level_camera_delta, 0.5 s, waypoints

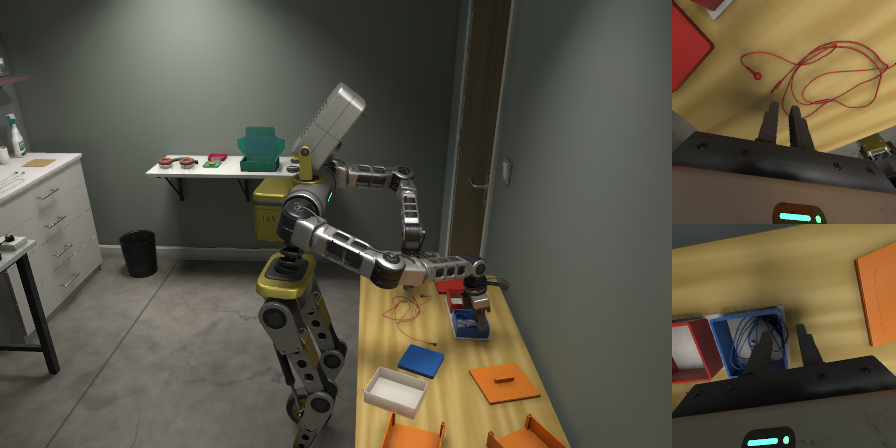R 443 936 1311, 21 98 -1, 3 -1 -100, 34. L 252 944 1548, 0 100 0, -76 0 -64, 16. Base. Camera 1801, 0 41 91, 100 1 0

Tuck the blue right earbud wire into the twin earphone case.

R500505500500501500466 L500500501500500500500 B500500500
